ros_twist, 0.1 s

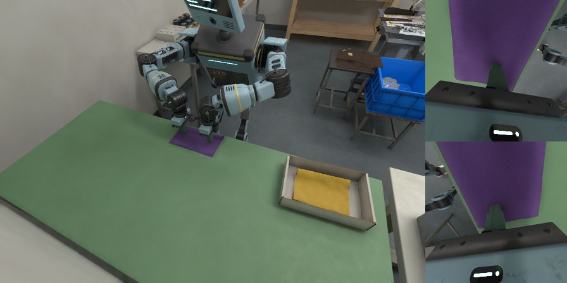R 551 -68 14, 1 -1 -100, 100 0 1, 0. L 554 86 14, 1 1 -100, -100 0 -1, 0. Base. Camera 1164 417 751, -60 -31 -73, -41 91 -5

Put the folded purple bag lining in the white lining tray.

right_twist: {linear: {x: 0.000, y: 0.000, z: 0.000}, angular: {x: 0.00, y: 0.00, z: 0.00}}
right_gripper: {position: 0.000}
left_twist: {linear: {x: 0.000, y: 0.000, z: 0.000}, angular: {x: 0.00, y: 0.00, z: 0.00}}
left_gripper: {position: 0.000}
cmd_vel: {linear: {x: -0.070, y: 0.000}, angular: {z: 0.00}}
